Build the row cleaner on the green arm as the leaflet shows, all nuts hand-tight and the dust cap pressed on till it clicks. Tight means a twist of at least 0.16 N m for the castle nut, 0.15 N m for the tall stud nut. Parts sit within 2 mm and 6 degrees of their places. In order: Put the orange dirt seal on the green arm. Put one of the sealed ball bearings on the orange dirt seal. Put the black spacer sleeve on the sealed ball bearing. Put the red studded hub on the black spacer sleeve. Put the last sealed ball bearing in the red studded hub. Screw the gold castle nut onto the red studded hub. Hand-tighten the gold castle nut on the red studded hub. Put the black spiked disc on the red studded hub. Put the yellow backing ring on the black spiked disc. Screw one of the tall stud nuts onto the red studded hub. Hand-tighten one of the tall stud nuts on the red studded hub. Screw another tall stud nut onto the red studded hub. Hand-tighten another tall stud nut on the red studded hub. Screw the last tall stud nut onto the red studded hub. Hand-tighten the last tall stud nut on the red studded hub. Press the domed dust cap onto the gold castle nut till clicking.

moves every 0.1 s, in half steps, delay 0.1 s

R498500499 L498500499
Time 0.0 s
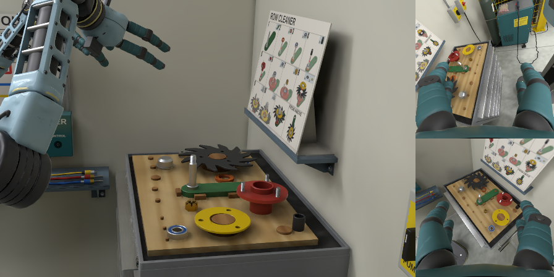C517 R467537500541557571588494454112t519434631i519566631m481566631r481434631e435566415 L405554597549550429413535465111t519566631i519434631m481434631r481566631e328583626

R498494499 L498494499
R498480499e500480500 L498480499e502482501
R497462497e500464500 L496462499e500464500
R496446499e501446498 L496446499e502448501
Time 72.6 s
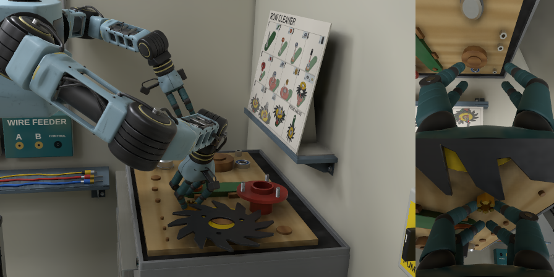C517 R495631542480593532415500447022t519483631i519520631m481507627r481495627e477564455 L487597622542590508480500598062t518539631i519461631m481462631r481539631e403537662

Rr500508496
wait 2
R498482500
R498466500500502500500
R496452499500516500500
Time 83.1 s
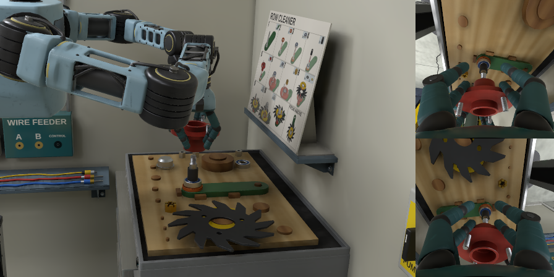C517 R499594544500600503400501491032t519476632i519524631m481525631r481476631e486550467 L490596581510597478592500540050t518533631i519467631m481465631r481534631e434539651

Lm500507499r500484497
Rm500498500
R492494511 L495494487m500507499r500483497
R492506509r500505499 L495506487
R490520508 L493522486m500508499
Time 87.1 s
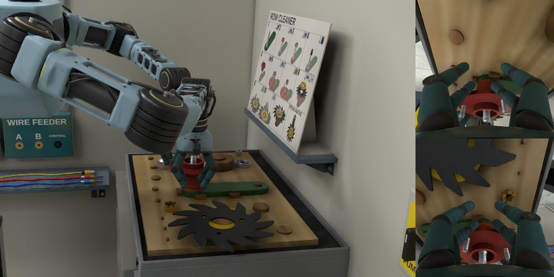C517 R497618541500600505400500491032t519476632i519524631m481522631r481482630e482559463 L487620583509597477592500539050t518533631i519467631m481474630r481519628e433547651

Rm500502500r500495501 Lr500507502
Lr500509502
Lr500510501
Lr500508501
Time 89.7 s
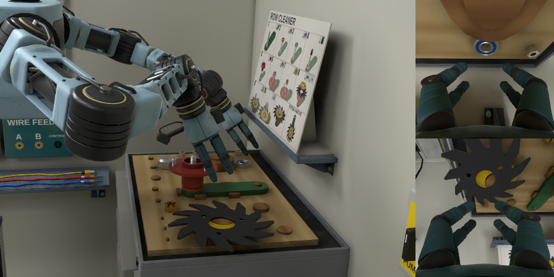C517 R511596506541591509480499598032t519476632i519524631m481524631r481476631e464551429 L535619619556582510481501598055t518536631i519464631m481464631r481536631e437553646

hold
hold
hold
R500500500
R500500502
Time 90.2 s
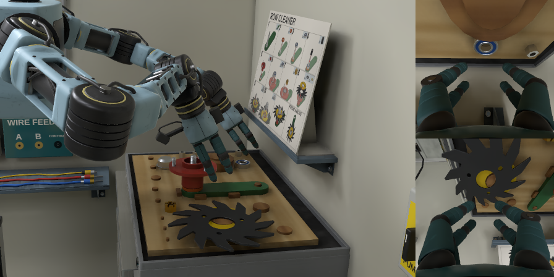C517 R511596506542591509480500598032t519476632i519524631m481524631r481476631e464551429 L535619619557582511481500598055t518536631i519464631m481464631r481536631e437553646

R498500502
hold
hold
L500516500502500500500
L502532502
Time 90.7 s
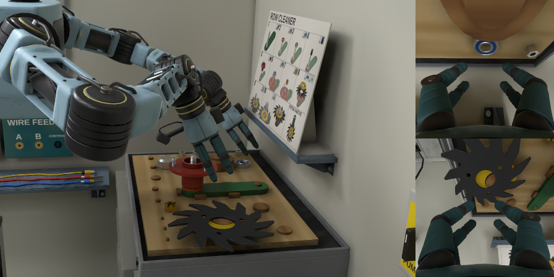C517 R511596506542591509480500598032t519476632i519524631m481524631r481476631e465551429 L535619619557582511481500598055t518536631i519464631m481464631r481536631e437553646

L500544502
L500546502
L498542500
L496534499t500494500i500506500m500506500r500494500
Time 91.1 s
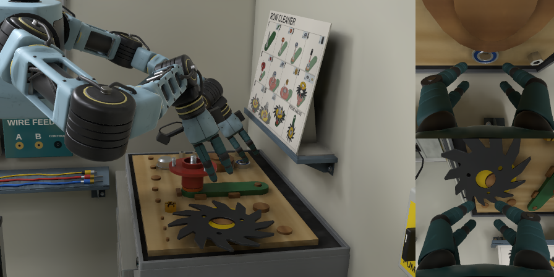C517 R511596506542591509480500598032t519476632i519524631m481524631r481476631e465551429 L536626620556582511481500598055t518536631i519464631m481464631r481536631e438556644

L496520499t500488500i500512500m500512500r500488500
Lt500488500r500488500
Lt500497499i500505499m500505499r500495499
Lt500495498i500510497m500507498r500493498
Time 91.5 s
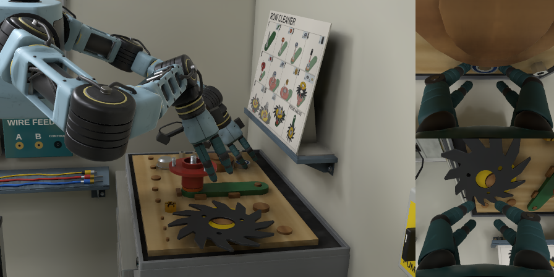C517 R511596506542591509480500598032t519476632i519524631m481524631r481476631e465551429 L536630620557582511481499598043t518529631i519470632m481472631r481527631e439558642

Lt500491497i500517495m500512496r500488496
L498500500m500511497
Lt500487497i500519495m500511497r500489497
Lt500487498m500506499r500494499
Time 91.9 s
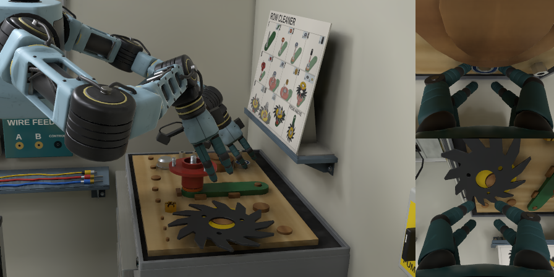C517 R511596506542591509480500598032t519476632i519524631m481524631r481476631e465551429 L536630620556582511481500598042t518529630i519471631m481482628r481517628e439558642

hold
Lr500499500
hold
L498496500
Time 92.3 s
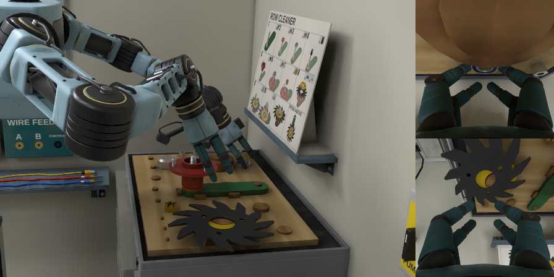C517 R511596506542591509480500598032t519476632i519524631m481524631r481476631e465551429 L536630620557582511481500598041t518529631i519471631m481488627r481512627e439558642

L498480500
L496462499e498480510
L490444498498502500500e492470519
L480432496498504500500
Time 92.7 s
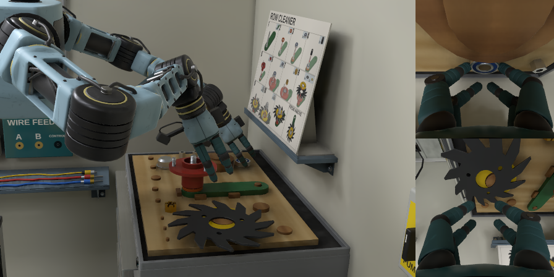C517 R511596506542591509480500598032t519476632i519524631m481524631r481476631e465551429 L536628620557582511481499598041t518529631i519471631m481488627r481512627e438556643

L465412493500508500500
L448396485500510500500
L431394459500514500500
L414408431500518500500
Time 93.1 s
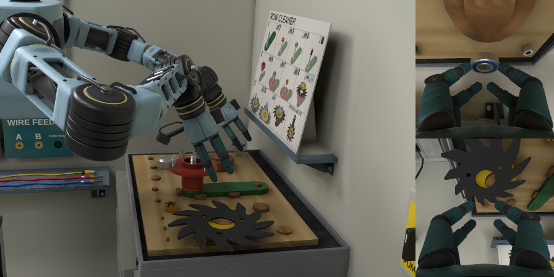C517 R511596506542591509480500598032t519476632i519524631m481524631r481476631e465551429 L532616619557582509484500599041t518529631i519471631m481488627r481512627e433550649

L411436398500518500500
L411464374500518502500e507492497
L421480357500518502500
L429482349500518502500
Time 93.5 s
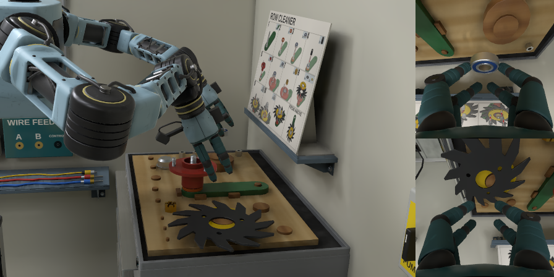C517 R511596506542591509480500598032t519476632i519524631m481524631r481476631e465551429 L516601603558581503495500600041t518529631i519471631m481488627r481512627e429546653

L435480348500516502500
L441478351500516500500
L448478373500514500500
L459482400500512500500
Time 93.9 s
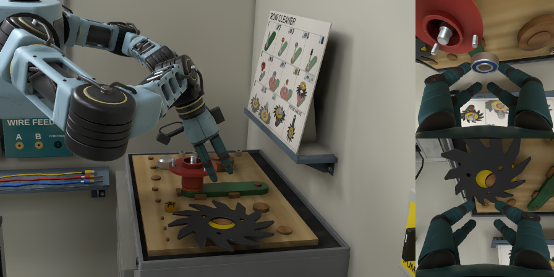C517 R511596506542591508480500598032t519476632i519524631m481524631r481476631e465551429 L504598577558582498505500600041t518529631i519471631m481488627r481512627e438548646

L476488440
Le515498487
L495498495
hold
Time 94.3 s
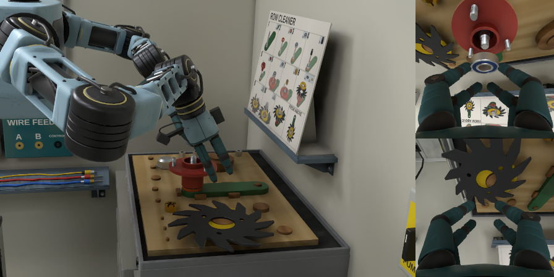C517 R511596506542591509480500598032t519476632i519524631m481524631r481476631e465551429 L499596563558582495510499600041t518529631i519471631m481488627r481512627e445549639

hold
hold
hold
L498506502498500500500
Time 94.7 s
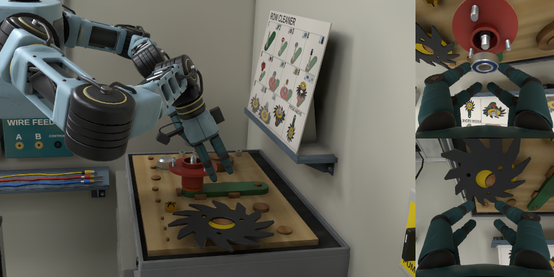C517 R511596506542591509480500598032t519476632i519524631m481524631r481476631e465551429 L499596563558582495510499600041t518529631i519471631m481488627r481512627e446549639

L497522504
L495534503
L495538503500500502500
L496532501
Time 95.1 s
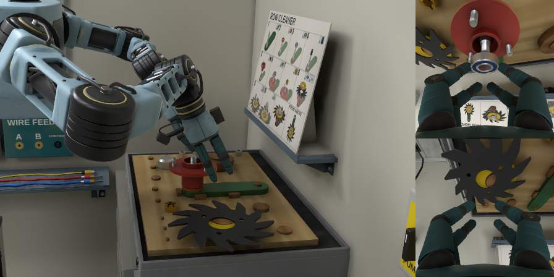C517 R511596506542591509480500598032t519476632i519524631m481524631r481476631e465551429 L499600563558582494510500600041t518529631i519471631m481488627r481512627e445551639

L498526502
L496520501
L496518499
L496516499
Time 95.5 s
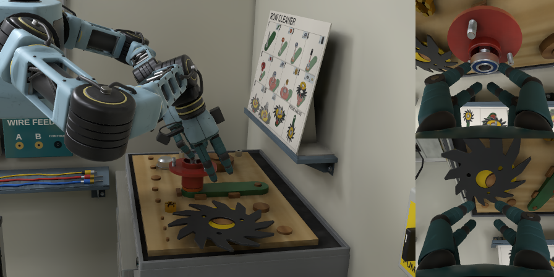C517 R511596506542591509480500598032t519476632i519524631m481524631r481476631e465551429 L499604563557582494510500600041t518529631i519471631m481488627r481512627e444553639

L498516500
L498514502
hold
hold
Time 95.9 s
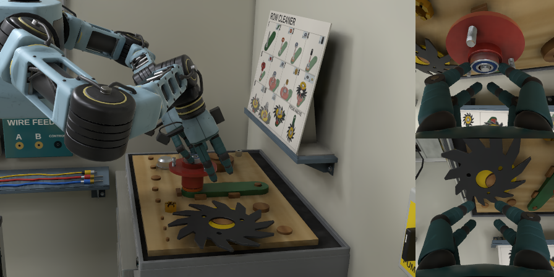C517 R511596506542591509480500598032t519476632i519524631m481524631r481476631e465551429 L499608563557582494510500599041t518529631i519471631m481488627r481512627e444554639

hold
Lt500491498i500514497
Lt500497499i500505499
Lt500501500i500499500m500499500r500501500
Lt500503500i500497500m500497500r500503500
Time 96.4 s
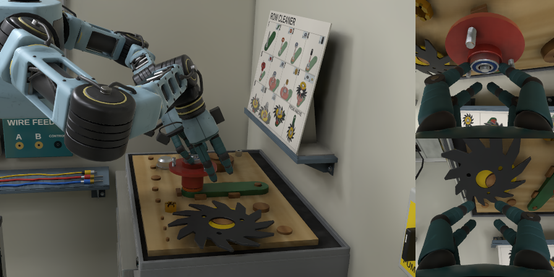C517 R511596506542591509480500598032t519476632i519524631m481524631r481476631e465551429 L499608563557582494510500600042t518529631i519470631m481488627r481512627e444555639

Lt500505500i500495500m500494501r500506501
Lt500507500i500493500m500483503r500517503
Lt500503500i500497500m500483503r500517503
Lm500485503r500515503
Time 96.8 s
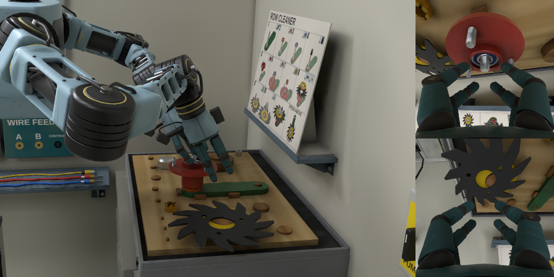C517 R511596506542591509480500598032t519476632i519524631m481524631r481476631e465551429 L499608563557582494510500600054t518535631i519465631m481479629r481521629e444555639

Li500501500r500509501
Lm500495501r500505501
Li500501500
Lm500498500r500502500
hold
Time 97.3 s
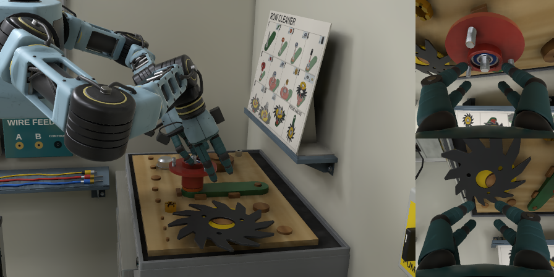C517 R511596506542591509480500598032t519476632i519524631m481524631r481476631e465551429 L499608563557582494510500600053t518535631i519465631m481468631r481532631e444555639

Lr500501500
hold
hold
L498500502
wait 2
R477514522500490502500t500497500i500503500m500503500r500497500 L497476505
R456534544500478502500 L495454513500498500500
R428556573499464504500m500502500 L489442543502494502500
R410570590499456504500 L484448578501488506500
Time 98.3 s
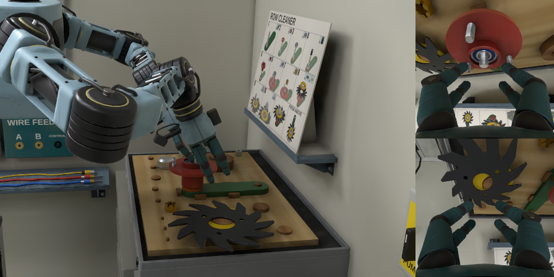C517 R508599509540591511475500597035t519474632i519525631m481526631r481475631e465553430 L499605564557582494510500600053t518535631i519465631m481466631r481534631e443553640

R400576602499450504500e524550554 L476464616500482510500
R397576604499450504500 L471480641500478512500
R410566590497456504500 L469492653502478513500
R427552569499464504500 L470496657501478515500
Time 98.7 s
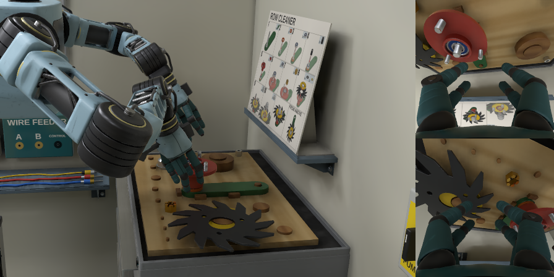C517 R492612526534592520449500586037t519473632i519527631m481526631r481474631e469561439 L496597582553585499501501600053t518535631i519465631m481466631r481534631e432547651

R455532540500478502500 L471496653499478514500
L470494645499478514500
L475494621500480510500
L480496596500484508500
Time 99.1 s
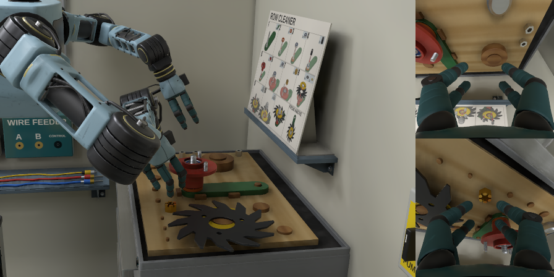C517 R483619536529593524436500577037t519473632i519527631m481526631r481474631e471567446 L491597609546589505488501599053t518535631i519465631m481466631r481534631e412542660

R498498498 L488498557
L493498525
hold
hold
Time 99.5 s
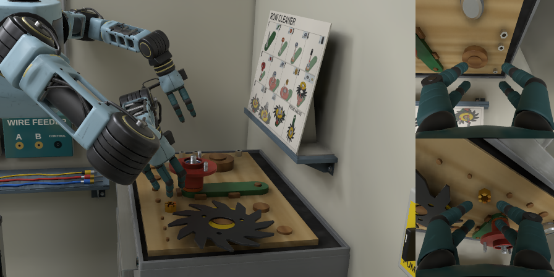C517 R483619536529593525436500577037t519473632i519527631m481526631r481474631e471567446 L488597622542590507481501598053t518535631i519465631m481466631r481534631e403539662

hold
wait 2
R498500498 L499498496
hold
hold
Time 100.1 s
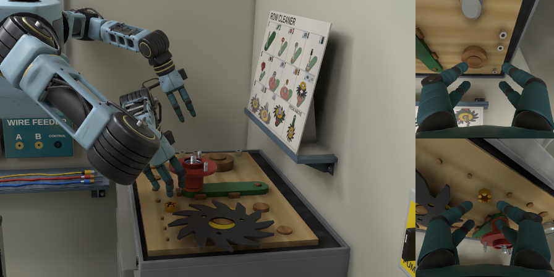C517 R483619536529593525436500577037t519473632i519527631m481526631r481474631e471567446 L488597622542590508481500598053t518535631i519465631m481466631r481534631e403539662

hold
R507514506
R516528511
R519540516500500498500
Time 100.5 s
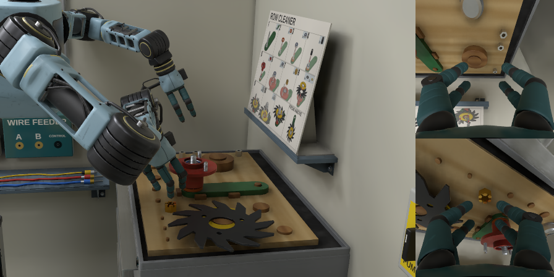C517 R484621536529593525436500577037t519473632i519527631m481526631r481474631e471567446 L488596622542590508481500598053t518535631i519465631m481466631r481534631e403539662

R519544516
R512544511 L498500498
R505536503t500507500i500494500m500494500r500506500
R498522500t500513500i500488500m500488500r500512500
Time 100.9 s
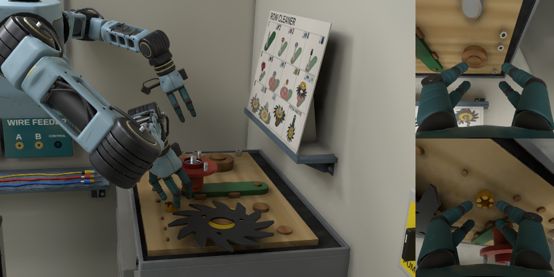C517 R487628539529592524436500577037t519473632i519527631m481526631r481474631e471570449 L488597622542590508481500598053t518535631i519465631m481466631r481534631e403539662

R496510497i500488500r500512500
Rt500504498i500493498m500494498r500506498
Rt500507496i500488495m500490496r500509496
Rt500511494i500481491m500485492r500514493
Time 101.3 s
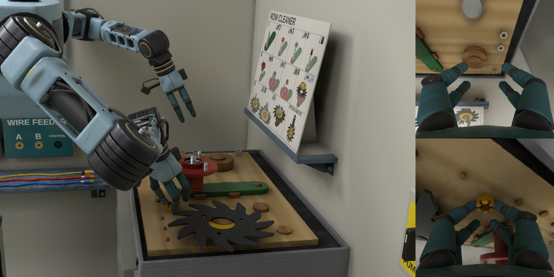C517 R487630539530592525436500577023t519481632i519520632m481516631r481485630e470571449 L488597622542590508481500598053t518535631i519465631m481466631r481534631e403539662

Rt500512495
Rt500514496i500480493m500489496r500510496
Ri500480493m500494498
Rt500513496
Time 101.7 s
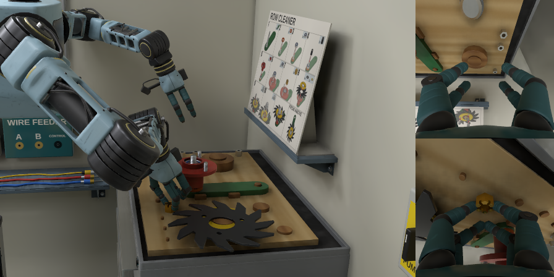C517 R487631539530592525436500577021t519482630i519519631m481506626r481493626e470571449 L488597622542590508481500598053t518535631i519465631m481466631r481534631e403539662

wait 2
R496482497
R495462495
R486448489
R480442486500502500500
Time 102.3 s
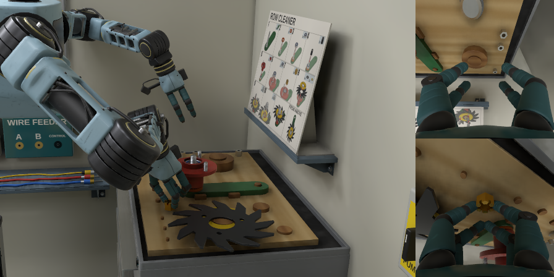C517 R486628539530592525436500577021t519482631i519520631m481506626r481493627e470570449 L488597622542590508481500598053t518535631i519465631m481466631r481534631e403539662

R487434495500508500500
R501426516500514500500
R525414550500522500500
R543408580500530500500
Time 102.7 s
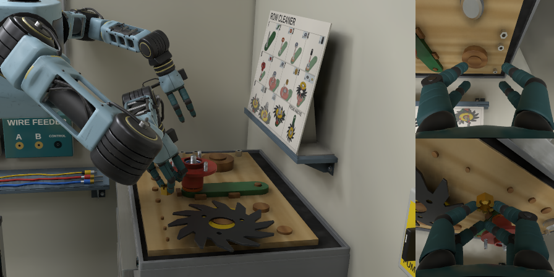C517 R485617538531592524439500579021t519482631i519519631m481506626r481493627e472568449 L488597621542590508481500598053t518535631i519465631m481466631r481534631e403539662

R556410603500534500500
R561420612500534500500e545472642
R553436599500530500500
R539450577500524498500
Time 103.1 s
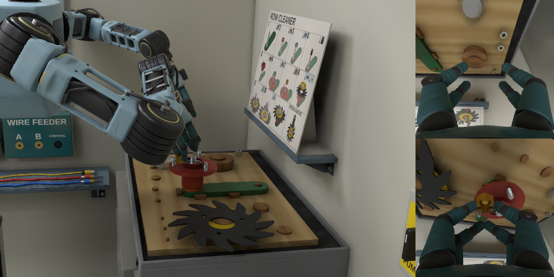C517 R493603552534592518453500588021t519482631i519519631m481506626r481493627e481565470 L488597622542590508481500598053t518535631i519465631m481466631r481534631e403539662

R522470543
R509486516502506498500
hold
hold
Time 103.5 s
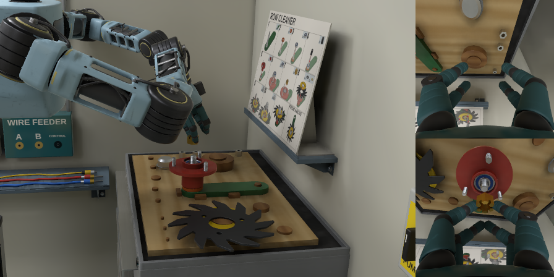C517 R500595565536593513465500594021t519482631i519519631m481506626r481493627e483561483 L488597622542590508481500598053t518535631i519465631m481466631r481534631e403539662

hold
R498514498
R498530498i500479491
R499540496500500498500
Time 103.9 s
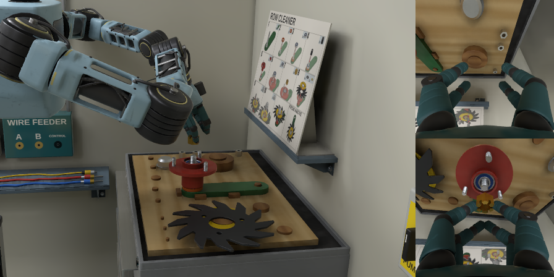C517 R500596565536592514465500594021t519482631i519519631m481506626r481493627e483562483 L488597622542590508481500598053t518535631i519465631m481466631r481534631e403539662

R499538494
R499530494
R499522496
R498518498
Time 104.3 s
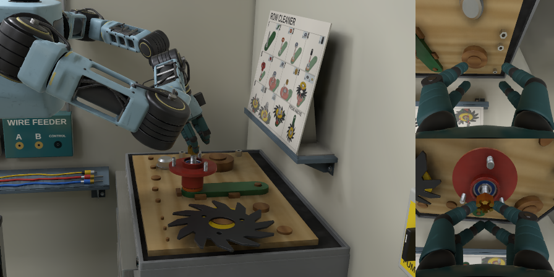C517 R500603565536592514465500594021t519482631i519519631m481506626r481493627e481564481 L488597622542590508481500598053t518535631i519465631m481466631r481534631e403539662

R498516498
R498516498
R499514496
hold
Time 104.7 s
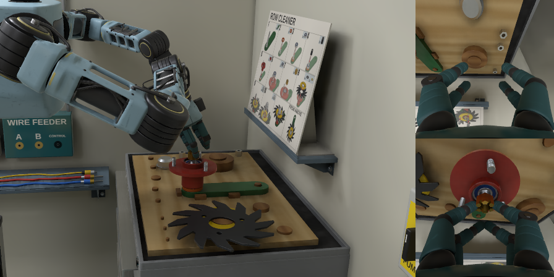C517 R500605565537592514465500594021t519482631i519519631m481506626r481493627e481565481 L488597622542590508481501598053t518535631i519465631m481466631r481534631e403539662

hold
hold
R499500494500544500500
R498500489500590500500
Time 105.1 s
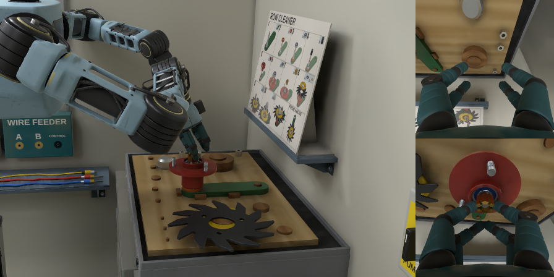C517 R500607565536592514465500594021t519482631i519519631m481506626r481493627e481566481 L488597622542590508481501598053t518535631i519465631m481466631r481534631e403539662

R497500487500622500500
R495500487500628500500e480504580
R493502486500630500500e493476574
R490502488500630500500e505452566
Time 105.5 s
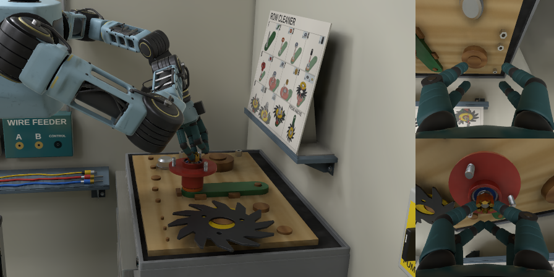C517 R500607562537592490526500596021t518482631i519519631m481506626r481493627e478569492 L488597622542590508481500598053t518535631i519465631m481466631r481534631e403539662

R488500489500630498500e510440559
R488500489500630498500e512436551
R487500493500632500500e508438538
R487500495500632500500e508440532
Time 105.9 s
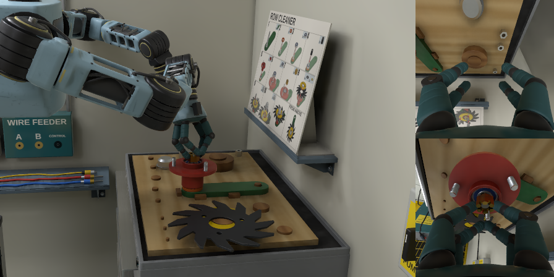C517 R498607560519592466588500548021t518482631i519519631m481506626r481493627e479559503 L488597622542590508481500598053t518535631i519465631m481466631r481534631e403539662

R486500497500632500500e508444522
R486500499502630500500e511456508
R487500502502630500500e508484491
R489500504502628500500e508506479
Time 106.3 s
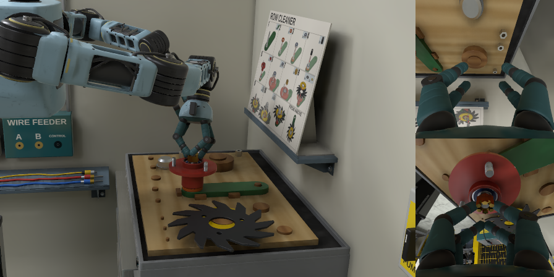C517 R495607560489592463595500470021t518482631i519520631m481506626r481493627e480549507 L488597622542590508481500598053t518535631i519465631m481466631r481534631e403539662

R491500504500610500500e506518473
R493500503500584500500e508514473
R496500501500550500500
hold
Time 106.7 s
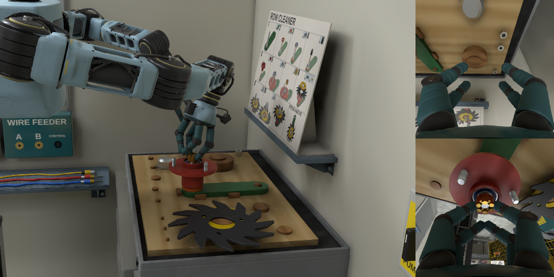C517 R493607562468592479555500416021t518482631i519519631m481506626r481493627e482551502 L488597622542590508481500598053t518535631i519465631m481466631r481534631e403539662

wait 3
Rt500506499i500489497m500497499r500503499
Rt500499500i500499500m500501500r500501500
Rt500498500i500502500m500502500r500498500
Rt500496500i500504500m500504500r500496500
Rt500495500i500506500m500510502r500490502
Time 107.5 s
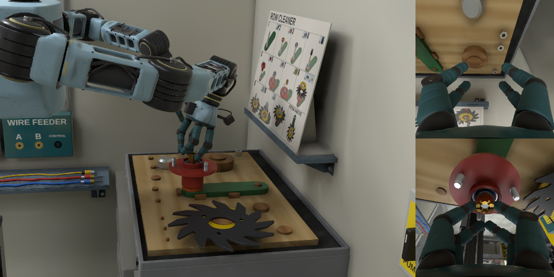C517 R493607562466592482546500411025t518480631i519521631m481507627r481492627e482551501 L488597622542590508481500598053t518535631i519465631m481466631r481534631e403539662

Rt500495500i500506500m500513503r500488503
Rt500498500i500501500m500513503r500488503
Rm500509502r500491502
R499500494500476500500m500506502
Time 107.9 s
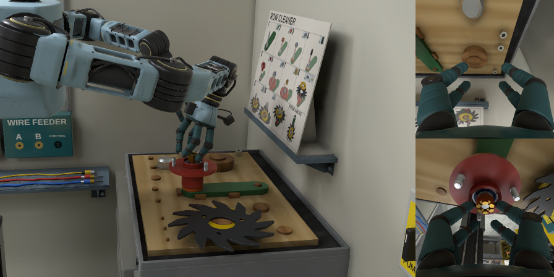C517 R493607562466592482546500411035t518475631i519526631m481520630r481480630e482551501 L488597622542590508481500598053t518535631i519465631m481466631r481534631e403539662

R502498490500430500500r500496501
R504498489500390498500
R506496491500370498500
R508496491500366500500e498472520
